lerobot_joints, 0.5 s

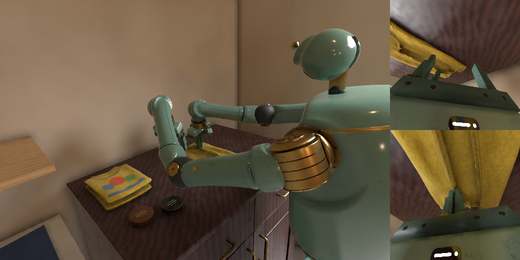R joints 88 -10 -57 37 81 -120 78, 656 -26 30, 19 -16 -97, 0 99 -16, 3. L joints 76 17 -33 72 108 -133 19, 633 145 97, 15 -34 -93, 91 42 -1, 88. Torso joints 272. Base. Camera -73 672 487, 69 -64 -35, -70 -72 -6
{"right_j1.pos": 87.7, "right_j2.pos": -10.3, "right_j3.pos": -56.7, "right_j4.pos": 37.0, "right_j5.pos": 80.6, "right_j6.pos": -119.9, "right_j7.pos": 78.4, "right_grip.pos": 3, "left_j1.pos": 76.2, "left_j2.pos": 17.0, "left_j3.pos": -32.6, "left_j4.pos": 72.2, "left_j5.pos": 108.0, "left_j6.pos": -133.4, "left_j7.pos": 18.8, "left_grip.pos": 80, "t1.pos": 272.4, "forward.pos": 0.0, "left.pos": 0.0, "turn_left.pos": 0.0}

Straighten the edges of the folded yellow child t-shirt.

{"right_j1.pos": 87.9, "right_j2.pos": -11.1, "right_j3.pos": -56.1, "right_j4.pos": 35.8, "right_j5.pos": 80.1, "right_j6.pos": -117.3, "right_j7.pos": 77.3, "right_grip.pos": 2, "left_j1.pos": 76.2, "left_j2.pos": 17.0, "left_j3.pos": -32.6, "left_j4.pos": 72.2, "left_j5.pos": 108.0, "left_j6.pos": -133.4, "left_j7.pos": 18.8, "left_grip.pos": 80, "t1.pos": 272.4, "forward.pos": -0.1, "left.pos": 0.0, "turn_left.pos": 0.0}
